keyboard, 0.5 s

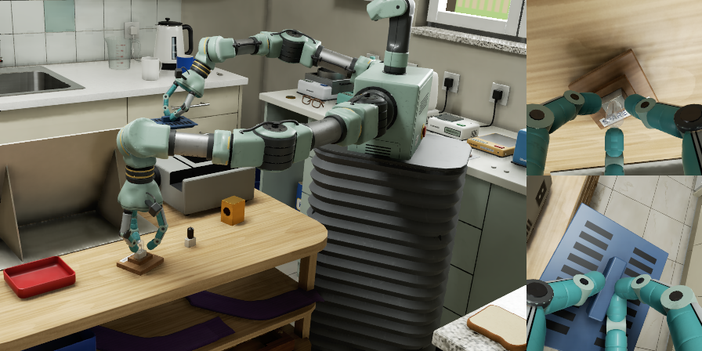R -248 531 1924, -49 82 -29, -51 0 86, 7, tips 0 -18 145, 6 5 144, -6 6 143. L -229 649 1292, 0 100 0, -51 0 -86, 27, tips 0 19 147, 19 -11 147, -21 -12 146. Base. Camera 703, 2 35 94, 100 -6 0

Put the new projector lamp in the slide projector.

R> z14 L> f2 s1 x16 thumb 0 -8 0 index -6 3 0 middle 6 3 0
